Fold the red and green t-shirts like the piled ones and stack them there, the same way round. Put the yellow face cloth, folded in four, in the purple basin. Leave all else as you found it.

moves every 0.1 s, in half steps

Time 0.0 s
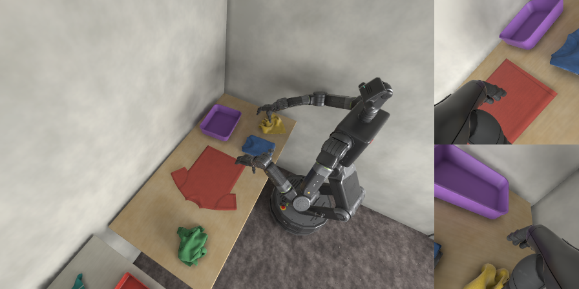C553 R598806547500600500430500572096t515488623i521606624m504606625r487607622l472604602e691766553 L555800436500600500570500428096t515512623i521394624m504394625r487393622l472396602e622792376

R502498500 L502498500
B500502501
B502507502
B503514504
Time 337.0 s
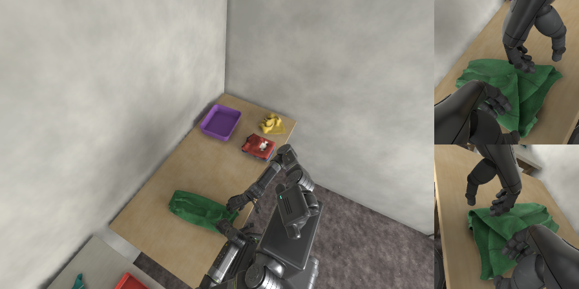C553 R536828375500600500402500478034t515522624i521571625m504571625r487572622l473573609e612774440 L520829348500600500552500415034t515478624i521429625m504429625r487428622l472426609e490789260

R496500502
hold
R498498500
hold
hold
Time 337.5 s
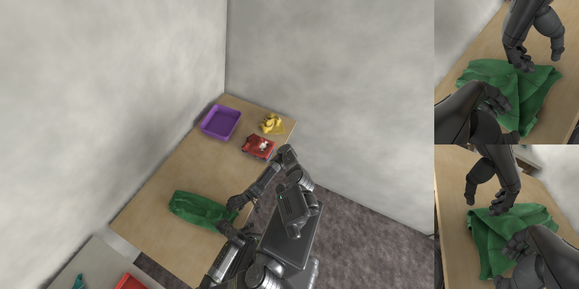C553 R536829376500600500402500478034t515522624i521571625m504571625r487572622l473573609e612773440 L520829348500600500552500415034t515478624i521429625m504429625r487428622l472426609e490789260

R500506500 L498506498
R500520500 L498520498
R500532500 L500532498
R498534498500502500500 L498534498
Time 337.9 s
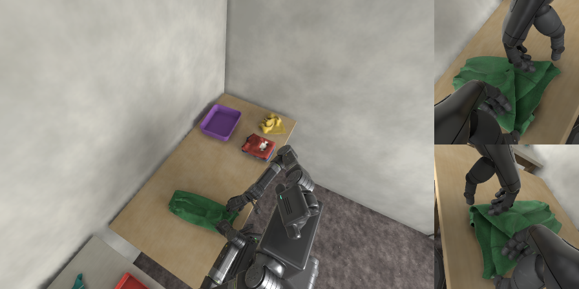C553 R536834376500600500402500478034t515522624i521571625m504571625r487572622l473573609e613775439 L520833348500600500552500415034t515478624i521429625m504429625r487428622l472426609e491790259

R500534500 L498532498
R500532500 L500534498
R500526500 L500528498
R498516500 L498516498
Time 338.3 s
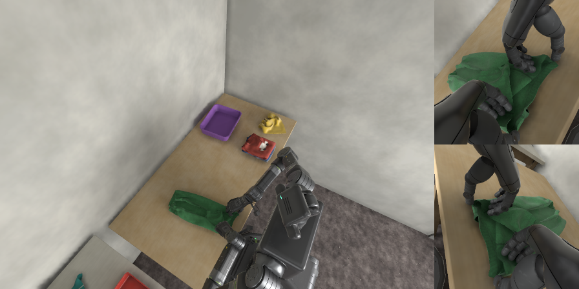C553 R535839376499600500402499479033t515522624i521570625m504570624r487572622l473573609e613777437 L520839348499600501552501415033t515478624i521429625m504429625r487428622l472426609e493791257

hold
R500506500m500502501 L500508498
R500504500500500496500 L500506498m500499501
Ri500502501
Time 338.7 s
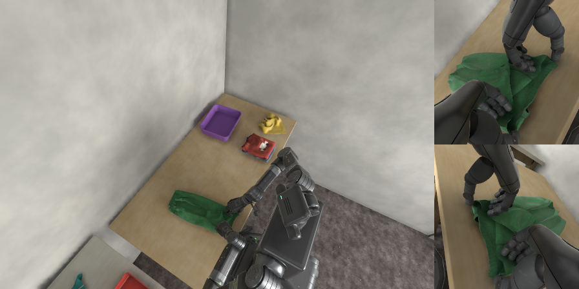C553 R535839376499600500402499479033t515522624i521570625m504570624r487572622l473573609e613777437 L520839348499600501552501415033t515478624i521429625m504429625r487428622l472426609e493791257

Rm500503502 L498504498
R502504500
Ri501503501 Lm500498502
R500504500 Li500499501
Rm500503501
hold
Li500498500
Rm501503501
hold
Rt500505500i500494500m500495500r500495500l500496500 Lt500495500i500505500m500505500r500505500l500506500
R500504500
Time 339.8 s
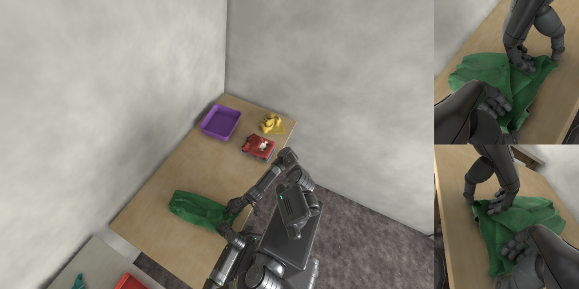C553 R536839376499600500402499479033t515523624i521570626m504571625r487571622l472573609e613777437 L520839348499600501552501415032t515477624i521429625m504430626r487429622l472427609e493791257

Rt500505500i500493500m500495500r500495500l500496500 L500504498t500495500i500505500m500506500r500505500
Rt500505500i500493499m500495500r500495500l500495500 Lt500496500i500506500m500505500r500506500l500505500
R502504500t500504500i500493499m500495500r500495500l500495500 Lt500496500i500506500m500505500l500505500
Rt500504500i500493499m500495500r500495500l500494500 Lt500496500i500506500m500505500r500506500
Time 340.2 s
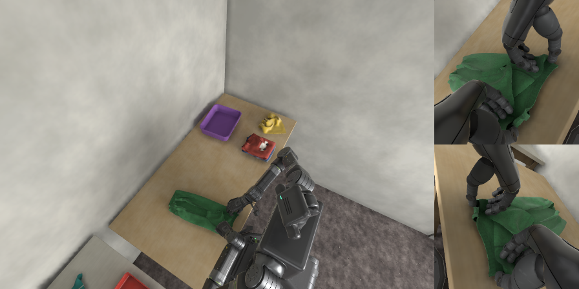C553 R535839376499600500402499479020t515529624i521563626m504564625r487565622l472567610e613777437 L520839348499600501552501415020t515471624i521436626m504436625r487436622l472435609e493791257

Rt500504500i500494500m500495500r500495500l500494500 Lt500496500i500507500m500505500r500506500l500505500
Rt500505500i500495500m500495500r500495500l500494500 Lt500496500i500507499m500505500r500506500l500504500
Rt500505500i500494500m500495500r500495500l500494500 Lt499496500i500508499m500505500r500506500l500504500
Rt500505500i500493500m500495500r500494500l500494500 Lt499495500i500508499m500505500r500506500l500505500
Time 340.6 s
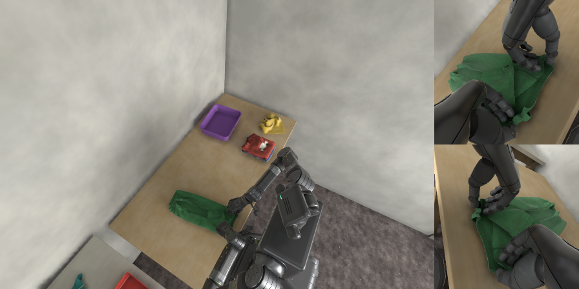C553 R535839375499600500402499479010t515534625i522559626m504559626r487559622l472559610e613777437 L520839348499600501552501415010t515467625i521442626m504442625r487443622l472440609e493791257

Rt500505500i499493500m500495500r500494500l500494500 Lt500495500m500505500r500506500
Rt500506500i499491499m500494500r500494500l500494500 Lt500495500i500506500m500505500r500506500l500505500
Rt500506500i499490498m500494500r500494500l501494500 Lt500494500i500506499m500505500r500506499l500505500
R502504502t500507499m500494499r500494500l501495499 Lt500494500i499507499m500506500l500505500
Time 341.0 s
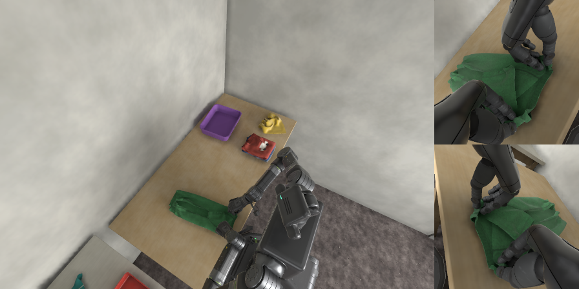C553 R535839375499600500402499479001t515537625i521552626m504554626r487552622l472552610e613777437 L520839348499600501552501415002t515463625i522447626m504446626r487450622l472446609e493791258

Rt500509499i500494498m500498499 Lt500492499m500506499l501505500
Rt501516495i499491497m500495498r501497499 Lt501489497i499506498m500503499
Rt502528488i498485494m501492496 Lt502477491i499513495m500505497
Rt504537481i497479491m501489495 Lt504466484i498519491m501508495l500501500
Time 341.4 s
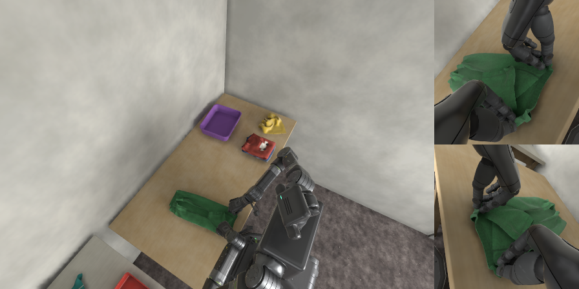C553 R535838375500600500402500479000t515538626i520551626m504553626r488548622l473549609e613777437 L520839348499600501552501415000t515462626i522450626m504448626r487452621l473450609e493791258

Rm501489494 Lt504464482i497520490m501509495
Ri501480491
hold
hold
R500504502
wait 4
L496506498
L496504498
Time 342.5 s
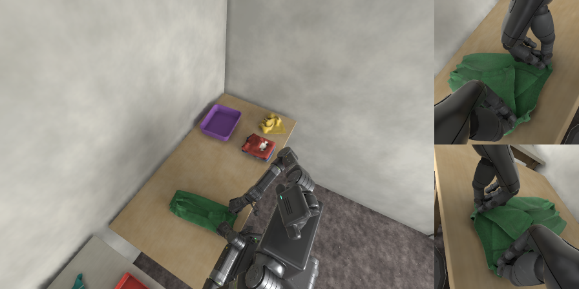C553 R535839375500600500402500479000t515539625i521550626m504553626r488547621l473549609e613777437 L520839348500600501552501415000t514457624i522452625m504448625r487452621l472451609e493791257

hold
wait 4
R496486504502500502500 L492486500500498502500
R490468506504500504500 L486466502500498504500
R482456508504500506500 L482454506502500506500
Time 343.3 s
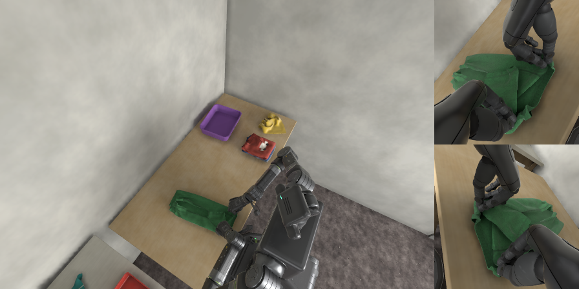C553 R535836376498600501402499478000t515539625i521550626m504553626r488547621l473549609e613776438 L519836348498600501553501415000t514456624i522452625m504448625r487452621l472451609e492791258

R478456508502500506500 L478456508502500506500
R474458508502500506500 L476458508502500506500
R472460510504500506500 L474460508502500506500
R470464510502500506500 L470464510502500506500e478480510
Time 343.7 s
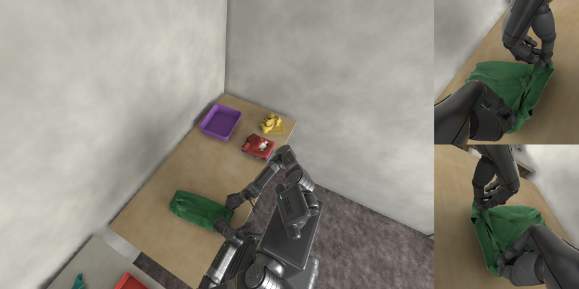C553 R529827378494600503403494478000t515539625i521550626m504553626r488547621l473549609e610774439 L514827350494600502552505415000t514456624i522452625m504448625r487452621l472451609e489788260

R468468512502500504500 L468468512502500506500
R464468514502500504500 L468470512502500506500
R462470514502500506500 L466470512502500506500
R462474514502500506500 L466472512502500504500
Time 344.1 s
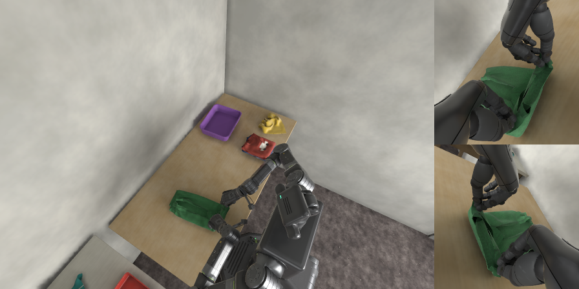C553 R522820381490599505403491478000t515539625i521550626m504553626r488547621l473549609e606773441 L507820352489599504552509415000t514456624i522452625m504448625r487452621l472451609e485785261

R460474514502500506500 L464474514502500504500
R460476514502500506500 L462478514502500506500
R460478514502500506500 L462478514502500506500
R460480514502500506500e474490504 L462480514502500506500
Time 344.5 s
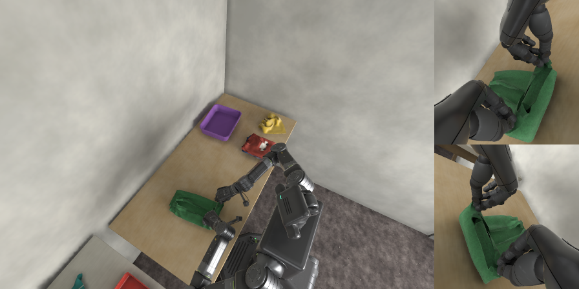C553 R513815385486599506403488478000t515539625i521550626m504553626r488547621l473549609e601772441 L499815356486599505552512415000t514456624i522452625m504448625r487452621l472451609e482781262

R458480516502500506500 L462480514504500506500
R458482516502500506500 L462484514504500504500e486480500
R458484516 L460484514502500504500
R458486516502500504500 L460486514502500506500
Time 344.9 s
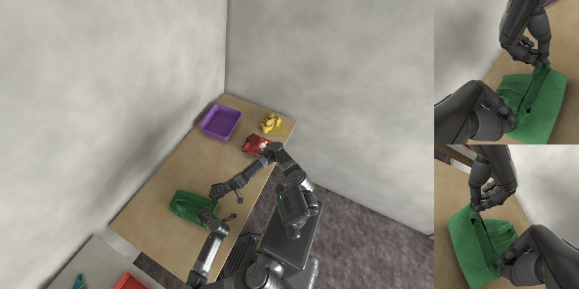C553 R504812388483598507404485478000t515539625i521550626m504553626r488547621l473549609e596770442 L491812359482598507551515416000t514456624i522452625m504448625r487452621l472451609e479777263

R456486516504500506500 L460486514502500506500
R458490514502500506500 L460490514502500506500
R458492516502500506500 L460492514502500506500
R456496516502500506500 L460496514502500506500
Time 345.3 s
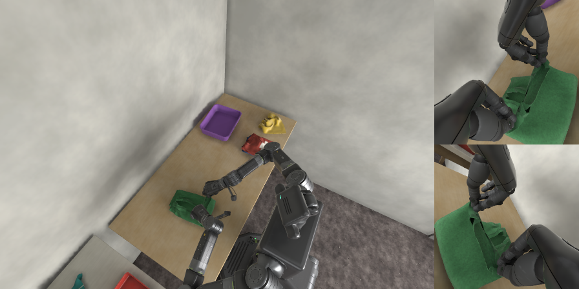C553 R495810392479597509404481477000t515539625i521550626m504553626r488547621l473549609e591770442 L482810363478597508551518416000t514456624i522452625m504448625r487452621l472451609e478775264

R456500518502500506500 L460500514502500504500
R456504516502500506500 L460504514502500504500
R458506516502500506500 L462506514504500506500e494492504
R460508516502500506500 L462508514504500506500e496494504
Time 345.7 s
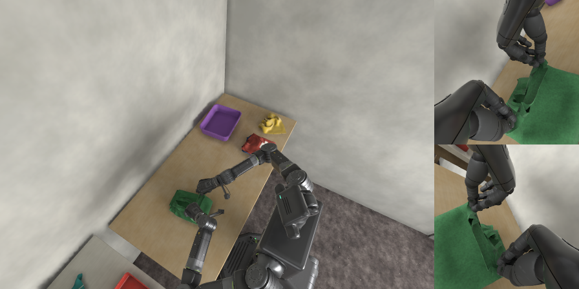C553 R485811396475596510405478477000t515539625i521550626m504553626r488547621l473549609e586771440 L473811366475596510550521416000t514456624i522452625m504448625r487452621l472451609e477774264

R460510516502500506500 L460512514502500506500
R460512516504502506500 L462514514502500506500
R460514514504500506500 L464514514502500506500
R460514514502500506500 L464514514504500506500
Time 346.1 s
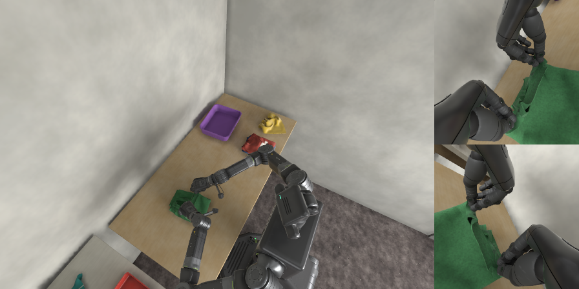C553 R476814400472595512406475477000t515539625i521550626m504553626r488547621l473549609e581772438 L464814370471595511549524416000t514456624i522452625m504448625r487452621l472451609e477774266

R460514516502500506500 L464514514
R460516516502500506500e476500490 L464516512502500504500
R462518514502500506500 L464516512502500506500
R462518514 L464520512502500506500
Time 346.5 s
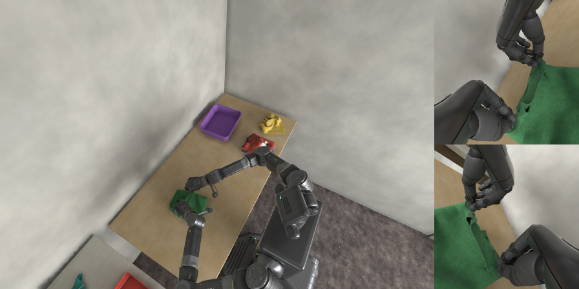C553 R467818404468594513407472476000t515539625i521550626m504553626r488547621l473549609e576773436 L456818373468594513548527417000t514456624i522452625m504448625r487452621l472451609e477775268

R464520514502500504500 L466522512502500504500
R464522514502500506500 L468522512502500504500
R466526514 L468524512502500504500e500504516
R468526512502500504500 L468526512502500504500e500504518
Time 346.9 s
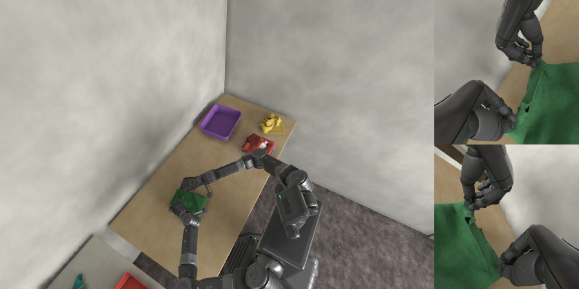C553 R459823407466593514408470476000t515539625i521550626m504553626r488547621l473549609e571774432 L448823376466593514547530417000t514456624i522452625m504448625r487452621l472451609e478776271

R466526512502500506500 L470528512502500504500e504508518
R468530514 L472530510502500506500e508510518
R472528512502502504500 L474528510
R484516506 L484516506m501510495
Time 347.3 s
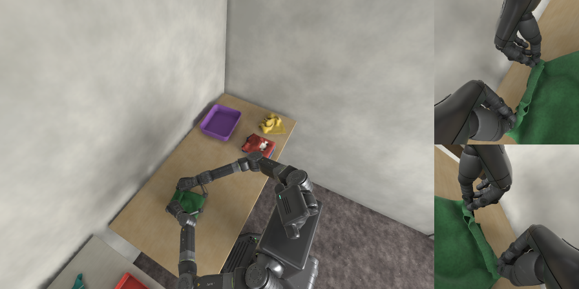C553 R451830410463592516409467476000t515539625i521550626m504553626r488547621l473549609e565776428 L441830379463592514546532417000t514456624i522452625m504448625r487452621l472451609e479777275

L496504500
hold
hold
hold
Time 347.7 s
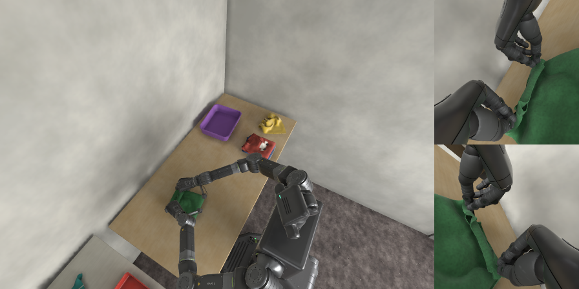C553 R451830410463591516409467476000t515539625i521550626m504553626r488547621l473549609e565776427 L441831379463592515546532417000t514456624i522452625m505448625r487452621l472451609e479778275

R500498500
hold
hold
R504498500 L504498500
R510498498 L508498500 B503499502
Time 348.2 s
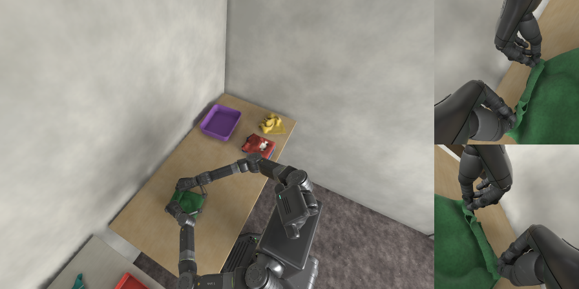C553 R451831410463591516409467476000t515539625i521550626m504553626r488547621l473549609e565776427 L441831379463592515546532417000t514456624i522452625m505448625r487452621l472451609e479778275

R518498498500502500500 L514498500500502500500 B506498505
R522498500 L518498500500504500500 B509497508
R526500500500504500500 L522500500500504500500 B511496509
R530498498500504500500 L526500500500504500500 B512495510
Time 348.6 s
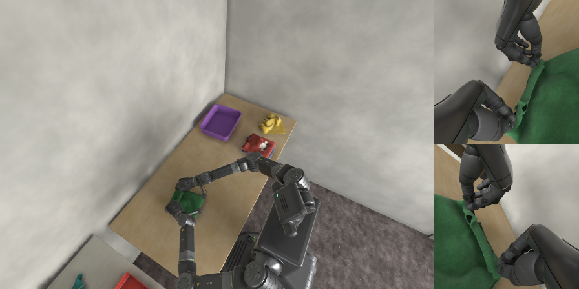C553 R451831410463591516409467476000t515539625i521550626m504553626r488547621l473549609e564778431 L441831379463592515546532417000t514456624i522452625m505448625r487452621l472451609e478778275

R532498498500504500500 L528498500500504500500 B513495511
R532498498500504500500 L528496498500504502500 B513496511
R530498498500504500500 L526496498500504502500 B511496510
R524498496500504500500 L520498496500504500500 B509496508
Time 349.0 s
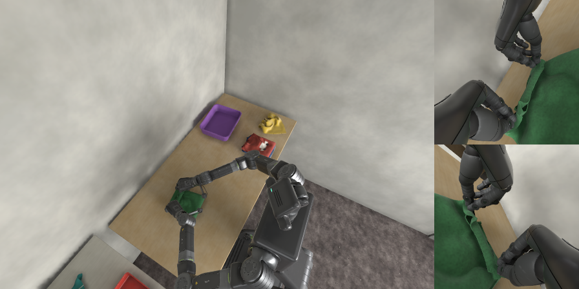C553 R450831411463592516409467475000t515539625i521550626m504553626r488547621l473549609e563781436 L441831380462591515546532417000t514456624i522452625m505448625r487452621l472451609e477780274

R520496498 L516498496 B508497506
R514498498 L512498500 B505498504
hold
hold
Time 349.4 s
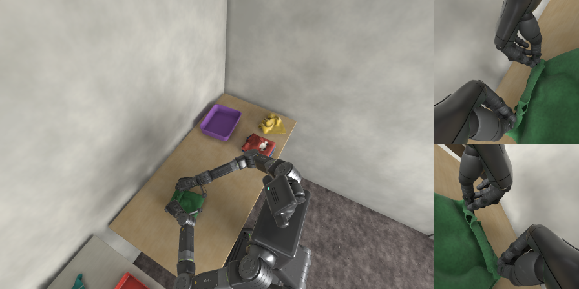C553 R450831411463592516409467475000t515539625i521550626m504553626r488547621l473549609e563782438 L441831380463592514547532417000t514456624i522452625m505448625r487452621l472451609e476780275

hold
hold
hold
R500500500500500498500 L500498500500500498500
